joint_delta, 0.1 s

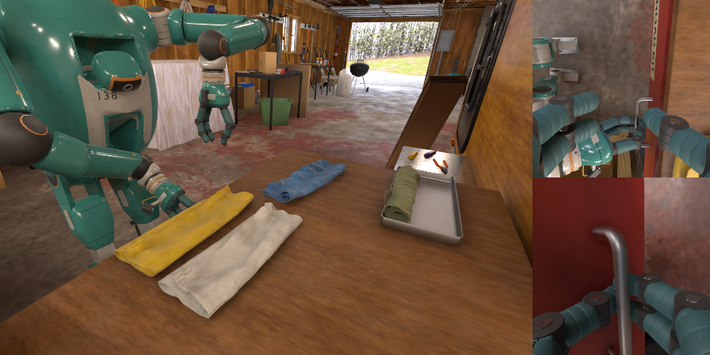R joints 59 22 -104 98 -12 -87 -62, 423 -25 707, 85 3 -53, -53 -2 -85, 0, tips 0 -5 143, 12 2 144, -12 1 144. L joints 87 53 -79 118 -94 81 83, 375 110 906, 0 0 -100, 100 -1 0, 36, tips 0 27 145, 12 -26 147, -12 -26 147. Torso joints 481. Base. Camera 895 -473 1138, -47 78 -41, 85 53 3

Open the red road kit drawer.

R493504500537518481490500t500523485i500484491m500483490 L501501500503500501503501t500500500i500500500m500500500 B500500500
